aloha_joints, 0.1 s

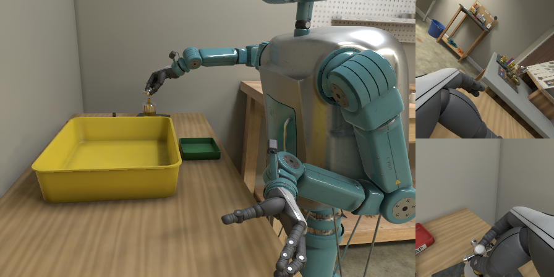R joints 115 106 -104 117 50 -45 102, 510 -530 134, 56 32 -76, 50 -87 0, 8, tips 15 30 124, 17 62 125, 7 45 63. L joints -19 -1 -6 144 105 74 -22, 362 399 78, 88 46 -13, 47 -87 17, 96, tips 15 12 123, 21 -106 124, 4 -106 125. Torso joints 168. Base. Camera 522 797 390, -18 -93 -33, -98 18 4
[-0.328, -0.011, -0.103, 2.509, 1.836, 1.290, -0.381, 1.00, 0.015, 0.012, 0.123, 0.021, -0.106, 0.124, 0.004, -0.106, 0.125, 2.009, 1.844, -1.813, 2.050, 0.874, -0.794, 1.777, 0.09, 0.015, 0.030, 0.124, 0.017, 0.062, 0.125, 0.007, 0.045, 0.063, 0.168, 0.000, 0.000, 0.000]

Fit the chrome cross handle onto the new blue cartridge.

[-0.328, -0.011, -0.103, 2.509, 1.836, 1.290, -0.381, 1.00, 0.015, 0.012, 0.123, 0.021, -0.106, 0.124, 0.004, -0.106, 0.125, 2.007, 1.835, -1.824, 2.058, 0.835, -0.819, 1.828, 0.00, 0.018, 0.044, 0.120, 0.018, 0.046, 0.120, 0.007, 0.045, 0.062, 0.168, 0.000, 0.000, 0.000]
